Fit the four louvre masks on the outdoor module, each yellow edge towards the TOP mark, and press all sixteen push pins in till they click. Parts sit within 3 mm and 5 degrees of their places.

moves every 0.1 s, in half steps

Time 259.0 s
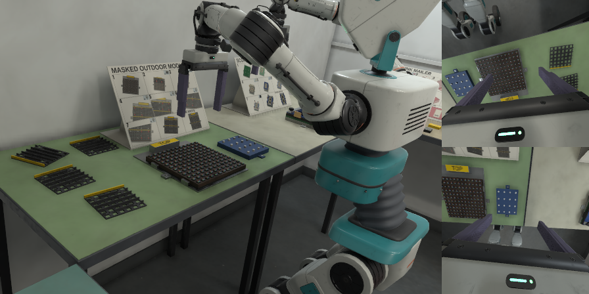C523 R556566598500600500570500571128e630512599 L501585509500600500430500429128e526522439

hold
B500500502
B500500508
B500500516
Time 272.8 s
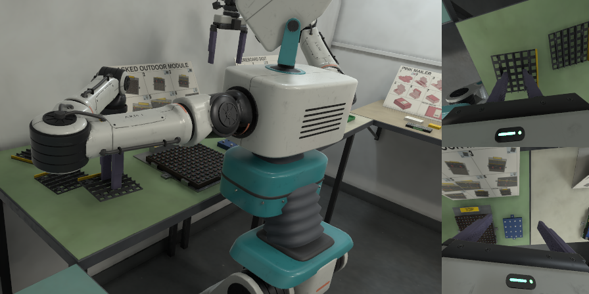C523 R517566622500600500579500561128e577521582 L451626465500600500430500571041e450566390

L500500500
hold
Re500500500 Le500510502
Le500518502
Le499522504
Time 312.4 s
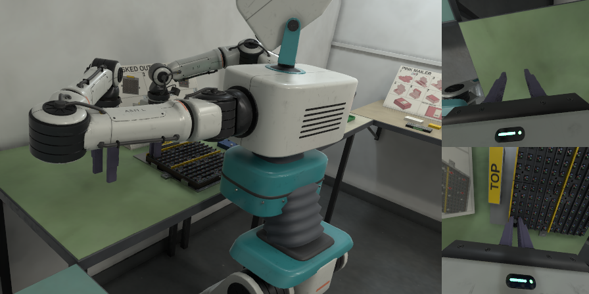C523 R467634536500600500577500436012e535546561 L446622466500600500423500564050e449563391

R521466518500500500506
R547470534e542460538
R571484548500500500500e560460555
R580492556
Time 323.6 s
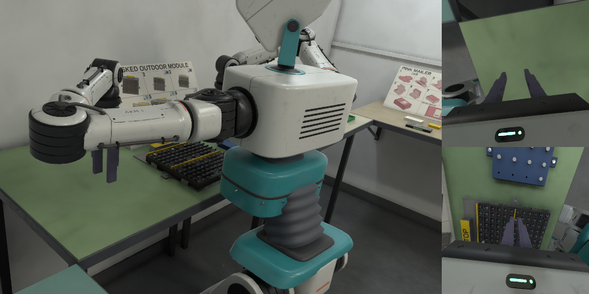C523 R514624552501600501577500436008e575534588 L446622466500600500423500564050e449563392

R425500430
R425500430
R426500433
R424500432
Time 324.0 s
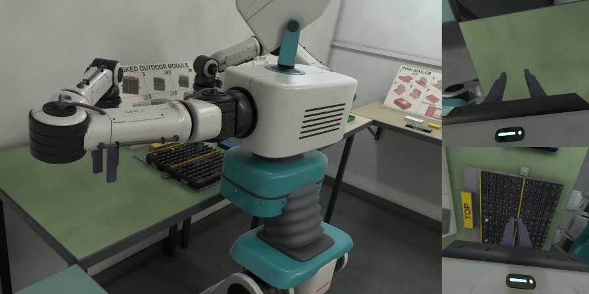C523 R499624539501600500577500436008e560534581 L446622466500600500423500564050e449563392

R426502431e424504445
R430504435
R435506442
R454512460
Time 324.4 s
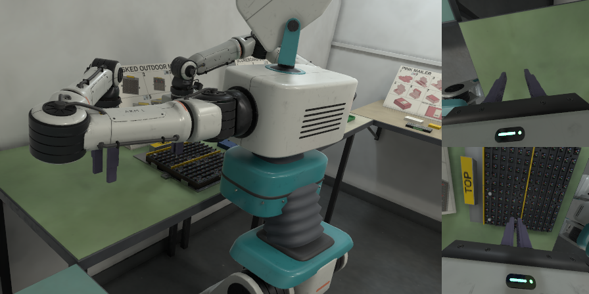C523 R485625525501600500577499436008e544537569 L446622466500600500423500564050e449563392

R473516477
R487514492
R496512497
hold
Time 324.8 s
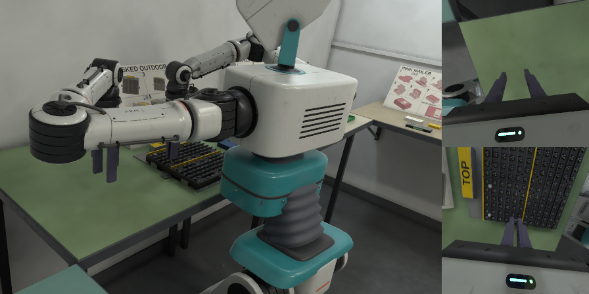C523 R482628523500600500577500436008e540539566 L446622466500600500423500564050e449563392

hold
hold
R502504502
R502506502
R500508500
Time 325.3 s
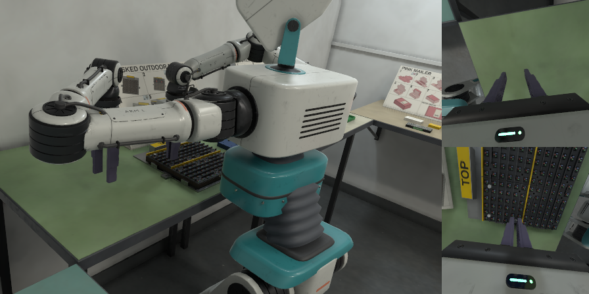C523 R483629523500600500577500436008e540540566 L446622466500600500423500564050e449563391

R500510500
R500510500
R500510500
hold
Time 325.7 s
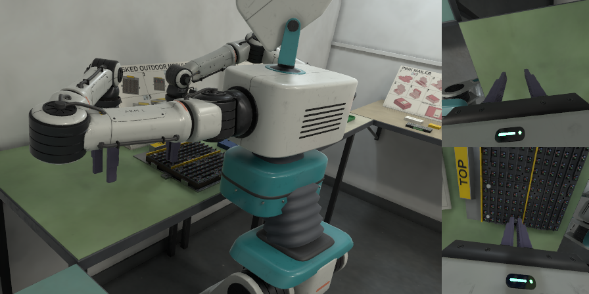C523 R483631523500600500577500436008e540541566 L446622466500600500423500564050e449563391

hold
hold
R500508500
R500514500
R502516500
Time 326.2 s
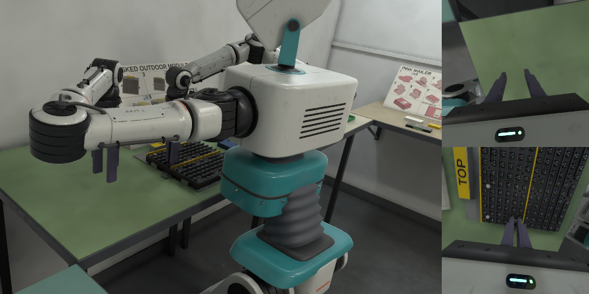C523 R483632523500600500577500436008e540541566 L446622466500600500423500564050e449563392

R502516500
R500520500
R500520500
hold
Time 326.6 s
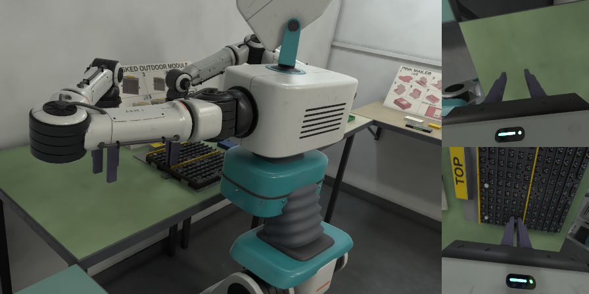C523 R483634523500600500577500436008e539542566 L446622466500600500423500564050e449563392

hold
R502506500
R502500500500500500510
R502498500500500500504
hold
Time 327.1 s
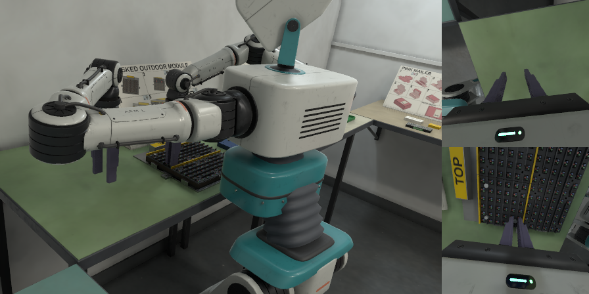C523 R483634522500600500577500436016e540542566 L446622466500600500423500564050e449563391

hold
hold
hold
hold
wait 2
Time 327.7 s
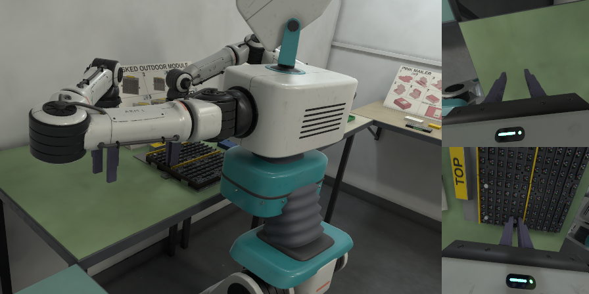C523 R483634523500600500577500436012e540542566 L446622466500600500423500564050e449563392

R509482508
R522466516500500500506
R547470534
R571484550
